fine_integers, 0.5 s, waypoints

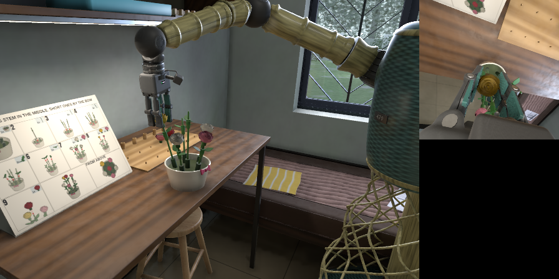R 884 -78 224, -8 -9 -99, -56 -82 12, 36. Camera 839 855 493, -11 -93 -34, -99 11 2
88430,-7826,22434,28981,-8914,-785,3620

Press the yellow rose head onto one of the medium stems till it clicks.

88276,-7843,21697,28971,-8921,-783,2693
